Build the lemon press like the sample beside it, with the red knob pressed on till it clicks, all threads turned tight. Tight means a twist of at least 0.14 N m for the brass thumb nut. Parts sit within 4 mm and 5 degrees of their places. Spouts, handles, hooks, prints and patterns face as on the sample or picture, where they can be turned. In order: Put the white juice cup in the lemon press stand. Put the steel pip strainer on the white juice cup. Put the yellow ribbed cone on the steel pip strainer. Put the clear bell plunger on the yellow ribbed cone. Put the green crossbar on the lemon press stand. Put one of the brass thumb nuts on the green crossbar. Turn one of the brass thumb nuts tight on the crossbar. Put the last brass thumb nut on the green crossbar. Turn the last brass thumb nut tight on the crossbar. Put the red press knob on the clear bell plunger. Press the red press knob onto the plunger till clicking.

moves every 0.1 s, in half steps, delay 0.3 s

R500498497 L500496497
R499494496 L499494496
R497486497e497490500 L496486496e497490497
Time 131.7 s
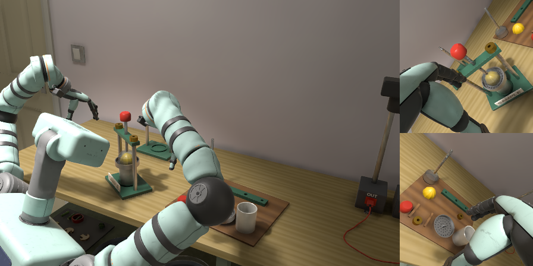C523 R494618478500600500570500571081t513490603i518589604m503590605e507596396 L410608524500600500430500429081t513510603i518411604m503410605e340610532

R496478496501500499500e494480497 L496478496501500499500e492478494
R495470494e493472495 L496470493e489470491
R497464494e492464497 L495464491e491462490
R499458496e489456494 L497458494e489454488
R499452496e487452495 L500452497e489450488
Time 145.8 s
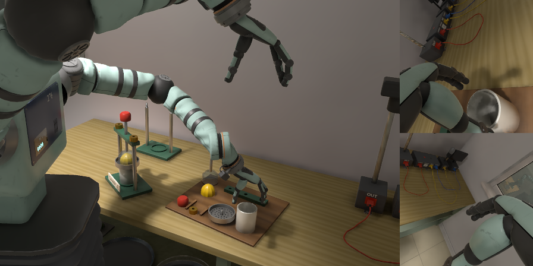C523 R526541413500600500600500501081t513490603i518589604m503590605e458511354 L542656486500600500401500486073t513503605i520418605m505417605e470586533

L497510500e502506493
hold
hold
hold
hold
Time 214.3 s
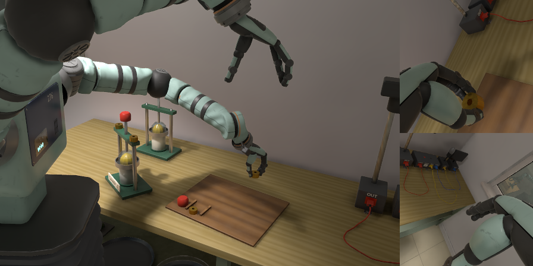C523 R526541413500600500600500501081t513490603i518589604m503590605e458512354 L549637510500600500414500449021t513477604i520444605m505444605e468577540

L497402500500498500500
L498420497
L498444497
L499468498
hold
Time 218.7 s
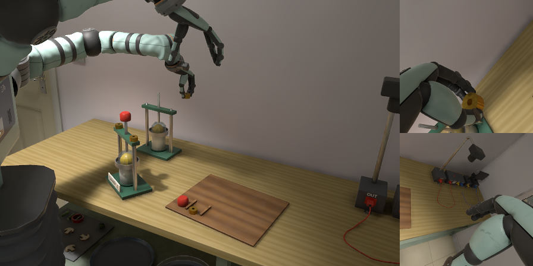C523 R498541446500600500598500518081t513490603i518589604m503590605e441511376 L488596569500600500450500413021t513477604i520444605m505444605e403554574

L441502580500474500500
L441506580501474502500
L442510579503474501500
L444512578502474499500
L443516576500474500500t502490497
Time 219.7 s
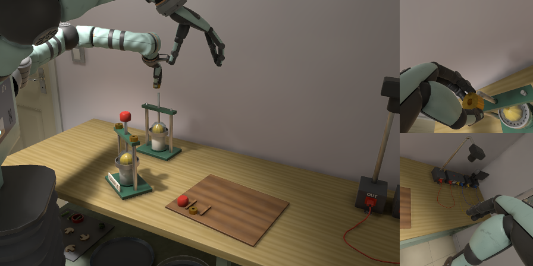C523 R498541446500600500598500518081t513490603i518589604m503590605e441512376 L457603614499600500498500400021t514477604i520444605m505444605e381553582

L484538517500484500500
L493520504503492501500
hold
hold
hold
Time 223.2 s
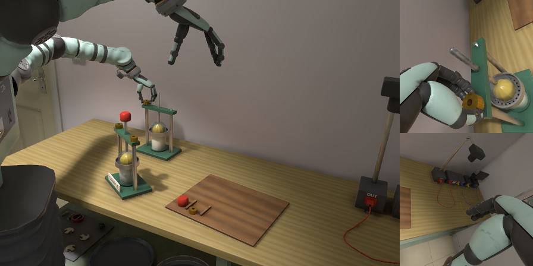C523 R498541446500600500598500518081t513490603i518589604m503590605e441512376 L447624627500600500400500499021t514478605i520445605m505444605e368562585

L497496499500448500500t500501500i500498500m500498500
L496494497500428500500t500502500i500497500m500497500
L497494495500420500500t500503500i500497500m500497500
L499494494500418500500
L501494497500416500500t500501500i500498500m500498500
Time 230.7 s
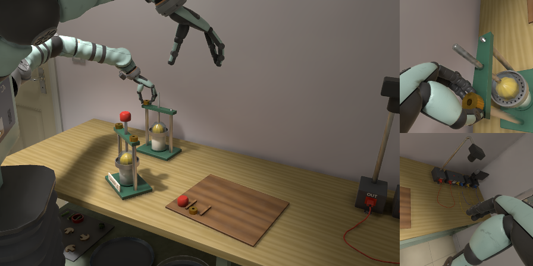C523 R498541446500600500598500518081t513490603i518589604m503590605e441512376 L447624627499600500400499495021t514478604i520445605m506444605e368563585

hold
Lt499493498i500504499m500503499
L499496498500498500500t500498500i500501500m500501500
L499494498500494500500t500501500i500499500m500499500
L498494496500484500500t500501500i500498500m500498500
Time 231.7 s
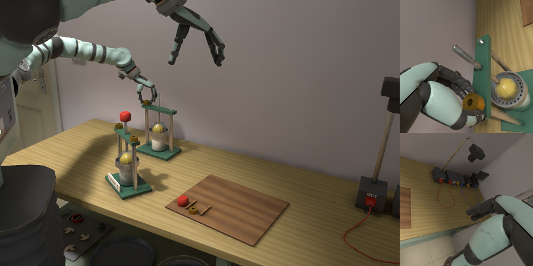C523 R498541446500600500598500518081t513490603i518589604m503590605e441512376 L447624627500600500401499485025t514480605i520443606m506442605e366561585

L499496498500410500500t499500500
L498496501502400499500
L499494503503392501500
L500494500501390502500m500499500
L499496498501390502500
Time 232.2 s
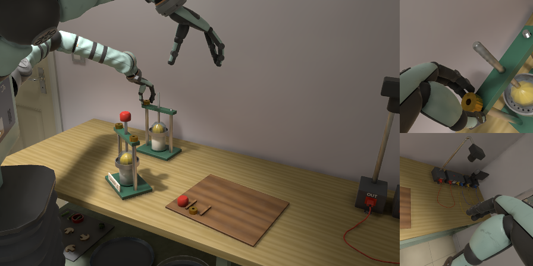C523 R498541446500600500598500518081t513490603i518589604m503590605e441512376 L447624626500600498448499415030t513482605i520439606m506440605e368556584

L496498497501390502500
L497496495501400502500
L497496495502440504500
hold
hold
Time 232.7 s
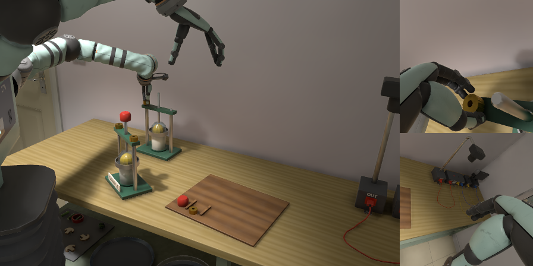C523 R498541446500600500598500518081t513490603i518589604m503590605e441512376 L447624627501600499537499407031t513482605i520439606m506439605e385563582

L495496496
hold
hold
L498496496
hold
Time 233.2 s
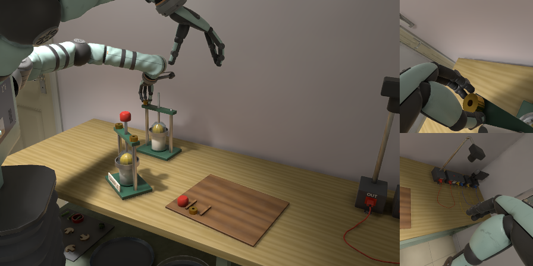C523 R498541446500600500598500518081t513490603i518589604m503590605e441511376 L447624627500600500560500420031t513482605i520439606m506439605e392566580

hold
hold
L496496497499502498500t500496500i500505500m500503500
L496496497499506498500t500494500i500506500m500505500
L496496497500516500500
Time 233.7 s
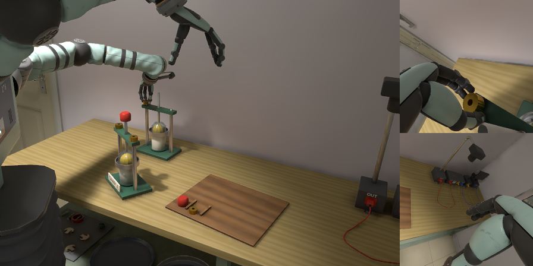C523 R498541446500600500598500518081t513490603i518589604m503590605e441511376 L447624627500600500560500420031t513482605i520439606m506439605e392566580

L498496496500532500500t500499500i499502500m499500500
L497498499499562498500t500495499i499503499m500500499
L497498499499592498500t500491498i499505499m500502499e425472518
L496496497500606500500t500489497i499506498m500504499
L496496497500608500500
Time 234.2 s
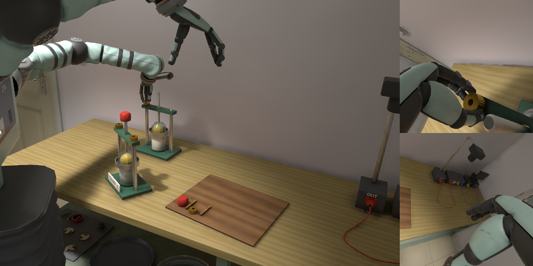C523 R498541446500600500598500518081t513490603i518589604m503590605e441511376 L447624627500600500543500410024t513479605i520444606m505442605e384564582

L496496497499608498500t500489497i499507498m500505499
L496496497499608498500
L496496497499598498500
L496496497501588497500
L497496499501586497500
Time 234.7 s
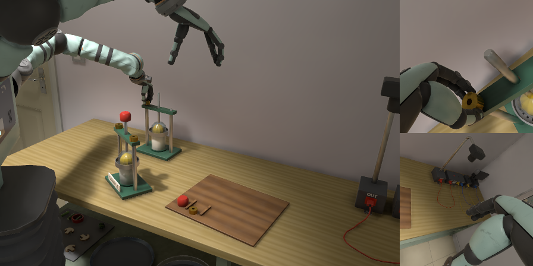C523 R498541446500600500598500518081t513490603i518589604m503590605e441512376 L447624627499600499457499410021t513477604i520444605m505443605e369557584

L497496499499588498500
L497496499499584498500
L499496498498552496500
hold
L498494496500502500500
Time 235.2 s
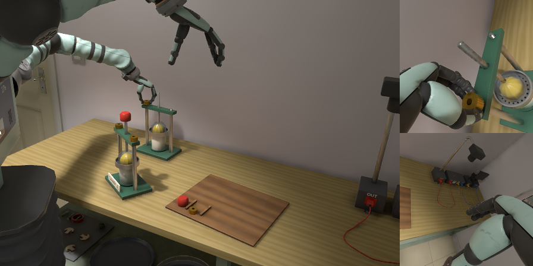C523 R498541446500600500598500518081t513490603i518589604m503590605e441512376 L447624627499600500401499483021t513477604i520444605m505443605e367562585

hold
Lt500493499i499505499m500503499
L496494497499498498500t500498500i500501500m500501500
L496494497500494500500t500501500i500499500m500499500
L498494496500484500500i500499500m500499500
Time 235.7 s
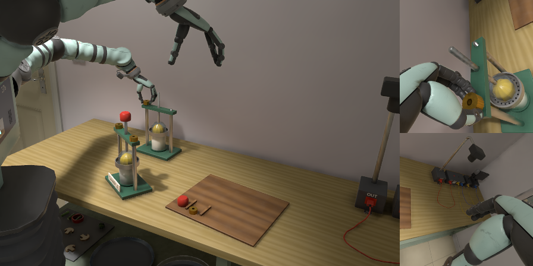C523 R498541446500600500598500518081t513490603i518589604m503590605e441512376 L447624627500600500400500498021t513477604i520445605m505443605e367564585

L498494496500470500500t500502500i500498500m500498500
L498496496501446502500t500502500i500497500m500497500
L496496497501424502500t500503500
L497494495500416500500i500498500
L500494496499414498500i500498500
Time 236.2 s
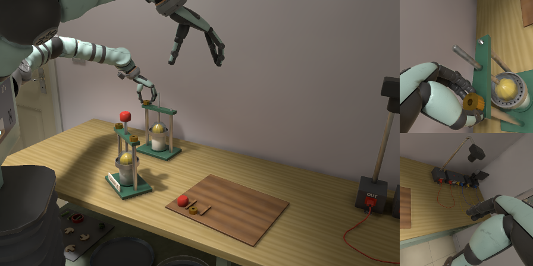C523 R498541446500600500598500518081t513490603i518589604m503590605e441512376 L447624627500600499402499480025t513480605i520442606m506441605e365559585

L501496497500410500500
L500496500502402499500
L499496503503394501500
L498496501501390502500
L498496496501390502500
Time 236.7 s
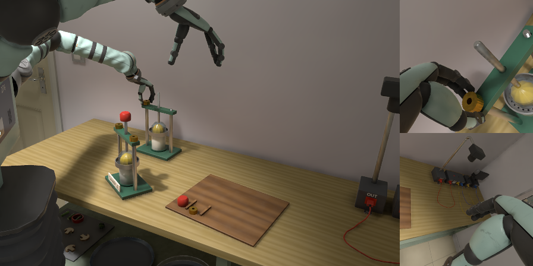C523 R498541446500600500598500518081t513490603i518589604m503590605e441512376 L447624626500600498448498415031t513482605i520439606m506439605e368556584

L498496496501390502500
L498496496501400502500
L497496495499440503500
hold
hold
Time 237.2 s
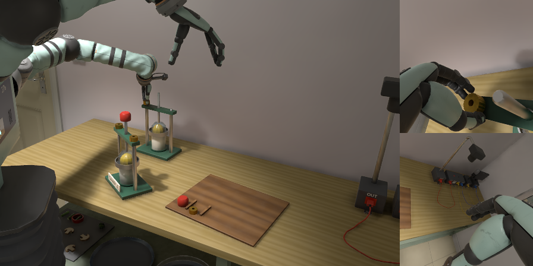C523 R498541446500600500598500518081t513490603i518589604m503590605e441512376 L447624627501600500545499411031t513482605i520439606m506439605e389565581

hold
hold
L498498496t500499500i500502500m500501500
Lt500494500i500507500m500505500
L499500498503504501500
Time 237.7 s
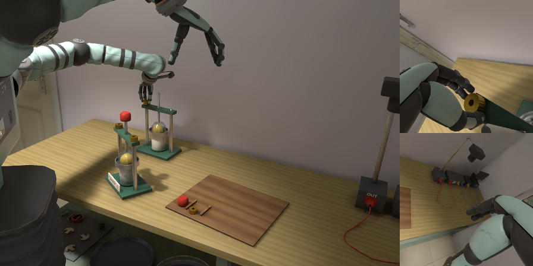C523 R498541446500600500598500518081t513490603i518589604m503590605e441512376 L446624627500600499560499420031t513482605i520439606m506439605e392566580

L499498498503516501500t500497500i500503500m500503500
L496498497500532500500t501496499i499502499m500501499
L496498497500564500500t501492498i499503499m500502499
L497498499500592500500t501489497i499505498m500504498
L497498499499606498500
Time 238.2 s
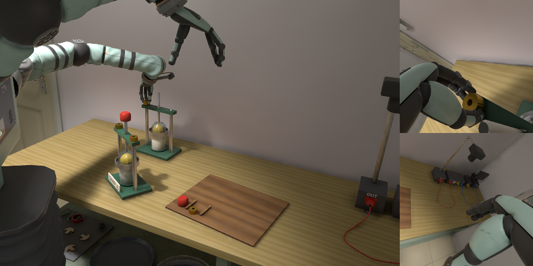C523 R498541446500600500598500518081t513490603i518589604m503590605e441512376 L447624627500600500555501417023t512479605i521444606m505443606e391566581

L496496497499608498500t500489498i499506499m500504499
L498496496500610500500t500489497
L498498496498608501500
L498498496497600499500
L497496499499592498500
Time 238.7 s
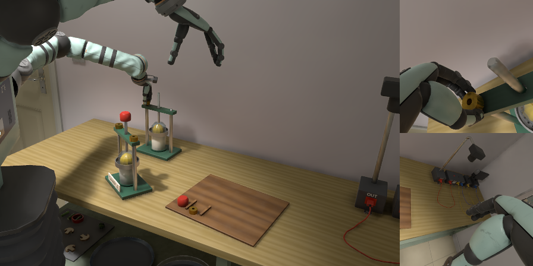C523 R498541446500600500598500518081t513490603i518589604m503590605e441512376 L447625627500600500476500403021t513477604i520444605m506444605e371560584

L497496499501588497500
L498496501500590500500
L499496498499582498500
L499496498498548496500
hold
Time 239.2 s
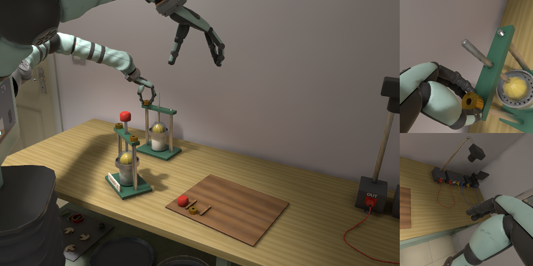C523 R498541446500600500598500518081t513490603i518589604m503590605e441512376 L447625627498600500405499469021t513477604i520444606m506443605e365561585

hold
L498496496500498500500t500491498
L498496496500494500500t500496499i500503499m500502499
L498494496500486500500t501500500i500499500m500499500
L498494496500472500500t500501500
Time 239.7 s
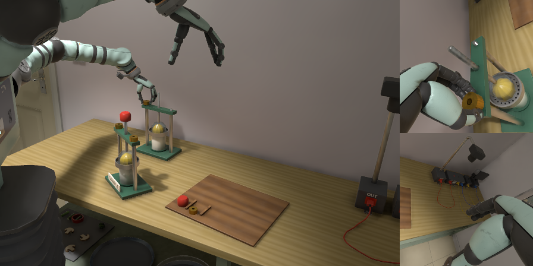C523 R498541446500600500598500518081t513490603i518589604m503590605e441512376 L447625627500600500400500498021t513477604i520444606m506444605e367565585

L498494496501448502500t500501500i500498500m500498500
L498496496501426502500t500502500i500497500m500498500
L497496495502416499500t500503500i500497500m500497500
L500494496501414497500i499497500m500498500
L499494498501410497500t500501500
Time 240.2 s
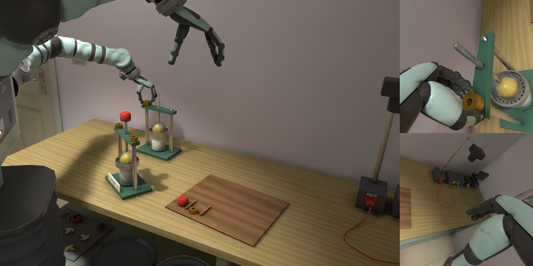C523 R498541446500600500598500518081t513490603i518589604m503590605e441512376 L447625627498600500406498467025t513479604i520442606m506442605e364558585

L498496501502402499500i500499500
L499496503502394499500i500499500
L500496500502390499500t500501500
L499496498501390502500i500500499
L498496496499390503500
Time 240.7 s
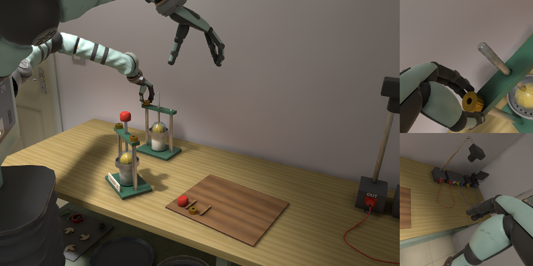C523 R498541446500600500598500518081t513490603i518589604m503590605e441512376 L447624627500600499464499407030t513482604i520439606m506439605e371559584

L497496495501398502500
L497496495501436502500
hold
hold
hold
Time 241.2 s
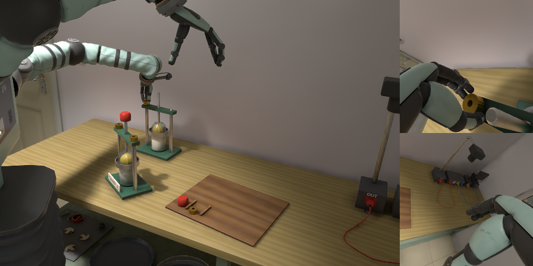C523 R498541446500600500598500518081t513490603i518589604m503590605e441512376 L447624627501600500556500417031t512482604i520439605m506439605e391567580

hold
Lt500498500i500501500m500502500
L498496496499504503500t500495500i500504500m500505500
L498496496499516503500
L498496496500532500500t500496500i500503500m500504500e475484509
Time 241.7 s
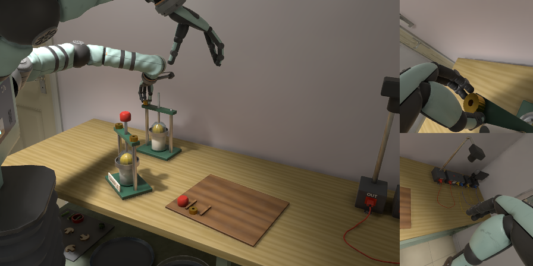C523 R498541446500600500598500518081t513490603i518589604m503590605e441512376 L446624627500600500560500420031t512482604i520439605m506440605e392567580

L496498497499564498500t500501500i500504500m499500500
L495498498499592498500t500497499i500499500m500502499
L496498497499606498500t500493499i500501500m500504499
L498496496499608498500t501488497i500503499m500505498
L498496496499610498500t500490498
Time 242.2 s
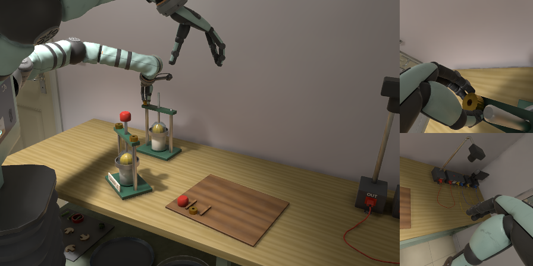C523 R498541446500600500598500518081t513490603i518589604m503590605e441511376 L447624627499600500527500404024t513480605i520444605m505443605e380563583

L500496496497608499500t500490498i499506499m500506499
L501494497497600499500t500491498m500506498
L499494498499592498500t500492498
L499494498501588497500
L499494498502592499500
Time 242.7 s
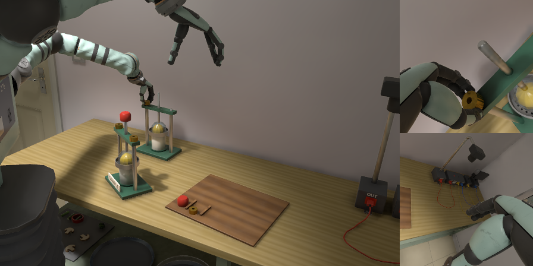C523 R498541447500600500598500518081t513490603i518589604m503590605e441511376 L446625627498600499432498426021t513477604i520443605m505444605e365557585

L498494496501584497500
L497494495498546496500
L497494495499514498500
L497494495
hold
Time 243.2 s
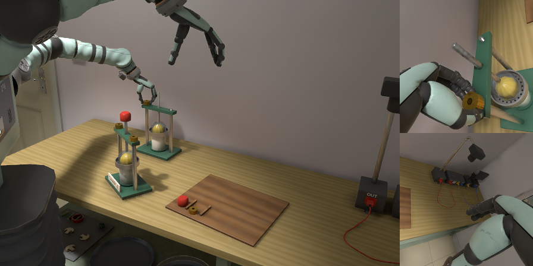C523 R498541446500600500598500518081t513490603i518589604m503590605e441511376 L447625627500600500400500496021t513478604i520444605m505445605e367565585

hold
L498494496500498500500t501492498i500504499m500505499
L498494496500494500500t500497499i500502499m500502499
L497494495500486500500t500501500i500499500m500499500
L497494495501474502500m500499500
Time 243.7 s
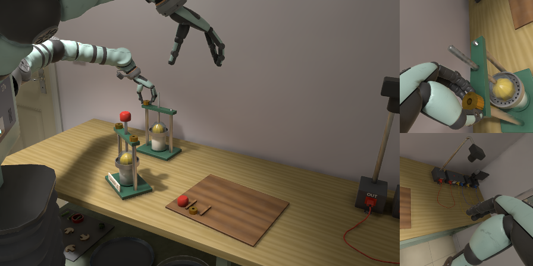C523 R498541446500600500598500518081t513490603i518589604m503590605e441511376 L447625627500600499400500498021t512478604i520444605m505445605e367565585

L498494496501448502500t501501500i500498500m500498500
L498494496501424502500t501502500i500497500m500498500
L497494495502414499500t500503500m500497500
L498494496502412499500
L499496498500408500500m500499499
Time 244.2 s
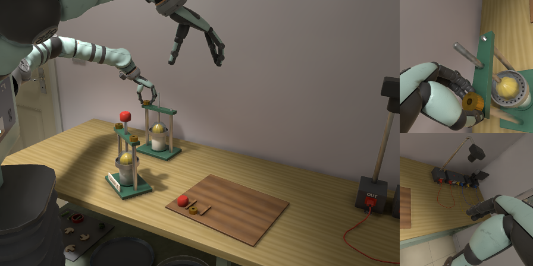C523 R498541446500600500598500518081t513490603i518589604m503590605e441511376 L447625627498600499406498467025t512479604i520442605m505442605e364558585

L500496500502400499500
L500496500502392499500
L500496500503390501500
L497496499503390501500m500500501
L496496497501390502500
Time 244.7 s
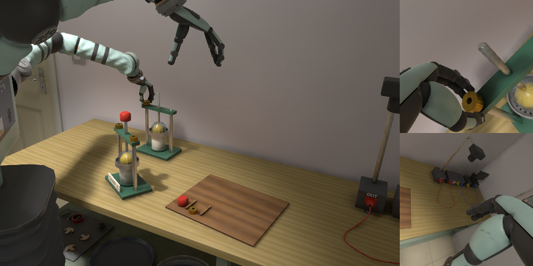C523 R498541446500600500598500518081t513490603i518589604m503590605e441511376 L447624626499600499456499410030t512482604i520440605m505440605e368557585

L497496495501400502500
L499496494502440504500
hold
Lm500499500
hold
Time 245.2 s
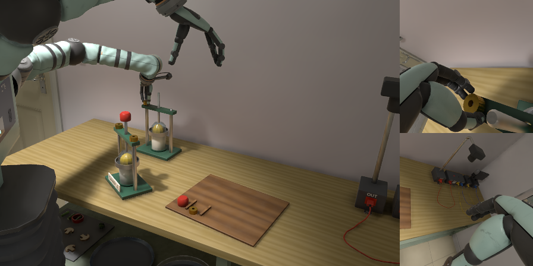C523 R498541446500600500598500518081t513490603i518589604m503590605e441511376 L447624627501600500553500415030t512482604i520440605m505439605e389566581

hold
Lm500501500
L498498496499502498500t500495500i500505500m500505500
L499498498499506498500
L497496499499516498500i500505500m500505500
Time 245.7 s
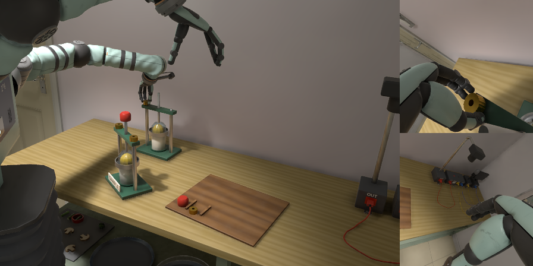C523 R498541446500600500598500518081t513490603i518589604m503590605e441511376 L446624627499600500560501420030t512482604i520440605m505439605e392567580

L496496497500532500500t501499500i499500500m500501500
L496498497500564500500t501495499i499501500m500502499
L496498497499592498500t501490498i499503499m500503498
L496496497499606498500t500489497i500504499m500504498
L496496497499608498500t500489497i500505498m500505498
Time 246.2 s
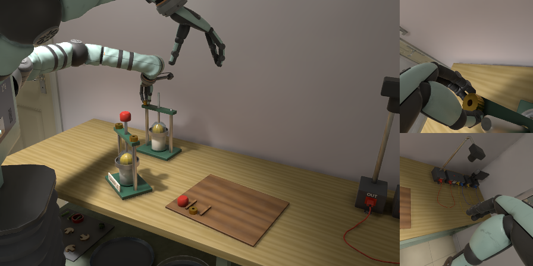C523 R498541446500600500598500518081t513490603i518589604m503590605e441511376 L447624627500600500543500410023t513479605i520444605m505443606e384565582

L498496496499610498500
L498496496499608498500i499506499
L498496496499600498500t499491498
L497496499501590497500
L499496498501588497500
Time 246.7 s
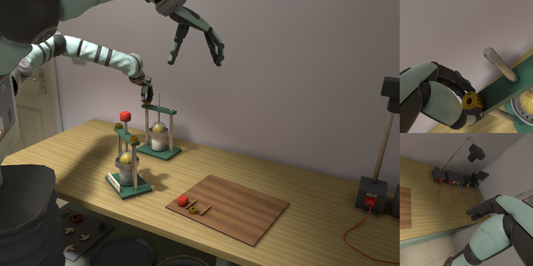C523 R498541446500600500598500518081t513490603i518589604m503590605e441511376 L447625626499600499447499415021t513477604i520444605m505444605e366558585

L499496498500592500500
L497496499499582498500
L497496499500546496500
L498496496
L498496496500502500500
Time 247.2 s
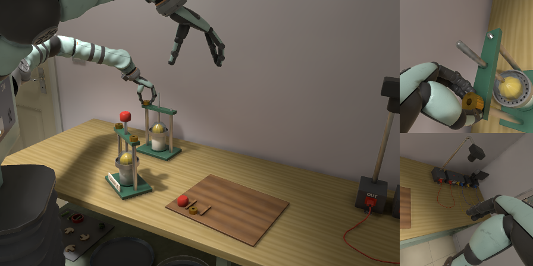C523 R498541446500600500598500518081t513490603i518589604m503590605e441511376 L447625627498600500402498478021t512477604i520444605m505444605e365562585

L498496496500500500500
hold
hold
hold
L499494498500498500500t501491498i499504499m500504499
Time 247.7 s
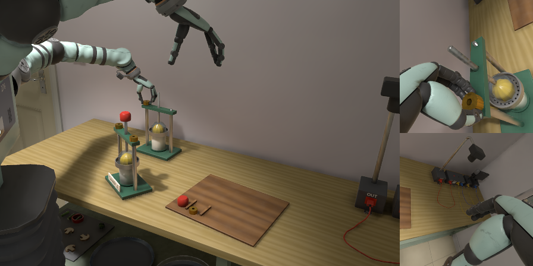C523 R498541446500600500598500518081t513490603i518589604m503590605e441511376 L447625627500600499400500499021t512478604i520445605m505444605e367566585

L499494498500494500500t500496499i500502499m500502499
L498494496500486500500t500501500i500499500m500499500
L498494496500474500500i500499500
L497494499501448502500t500502500i500498500m500498500
L496496497501424502500t500502500i500497500m500498500
L497496495500414500500t500503500i500497500m500497500
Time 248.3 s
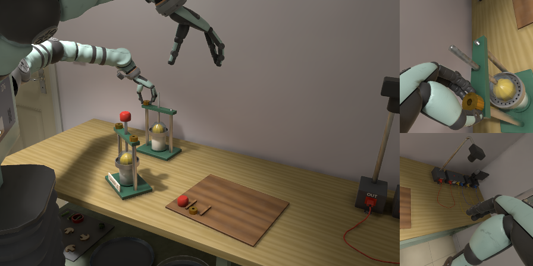C523 R498541446500600500598500518081t513490603i518589604m503590605e441511376 L447625627500600499400500493022t512479604i520444605m505443605e366565585

L499494494500412500500m500498500
L501496497500408500500
L500496500502400499500
L498496501503392501500i500499500
L498496501501390502500t501500500
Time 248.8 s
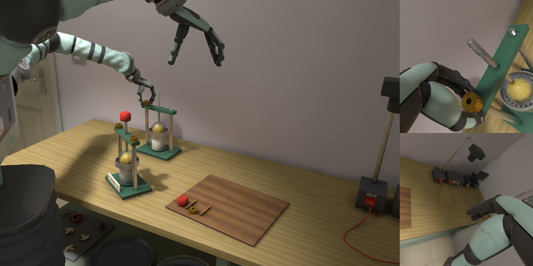C523 R498541446500600500598500518081t513490603i518589604m503590605e441511376 L446625626499600498433498426030t512482604i520440605m505440605e366557585

L499496498501390502500
L498496496501390502500m500499500
L497496495499400503500
L496496493499440503500
hold
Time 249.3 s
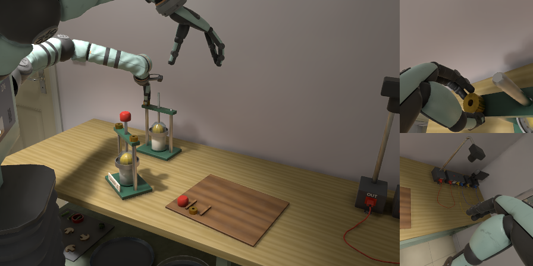C523 R498541446500600500598500518081t513490603i518589604m503590605e441511376 L447624627501600499517499401030t512482604i520439606m505440605e379564584

L495496496
hold
hold
Li500501500
L501496497501502502500t500495500i500506500m500505500
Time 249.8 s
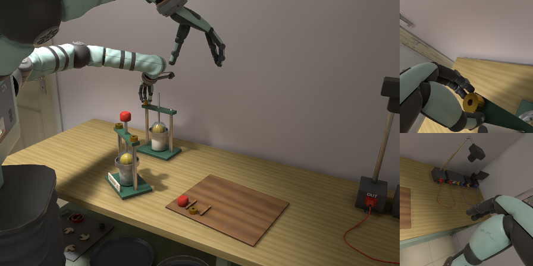C523 R498541446500600500598500518081t513490603i518589604m503590605e441511376 L447624627500600499560499420031t512482604i520439606m505439605e391568580

L502496499503506501500
L499498498502516499500i500505500m500505500
L496498497500530500500t500499500i500501500m499500500
L496498497500562500500t501496499i499502499m500501499
L496498497500592500500t501491498i499504499m500503499
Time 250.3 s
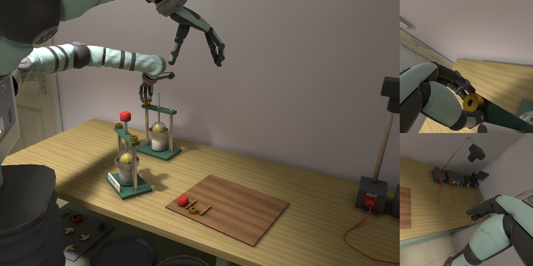C523 R498541446500600500598500518081t513490603i518589604m503590605e441511376 L447624627500600500557500418023t512479604i520444606m505442605e390568581

L496496497500606500500t501490497i499505498m500504498
L497496499499608498500t500489498i499505499m500505499
L497496499499610498500
L496496497498608501500
L496496497500600500500i500506499
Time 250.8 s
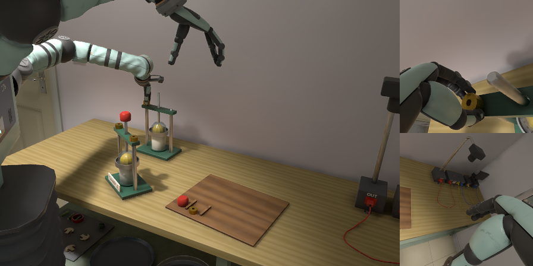C523 R498541446500600500598500518081t513490603i518589604m503590605e441511376 L447625627499600500486500401021t514478604i520445605m505444605e371562585

L497496499499590498500t499491497
L498496501499588498500
L498496501499594498500
L497496499500582496500
L497496499500546496500
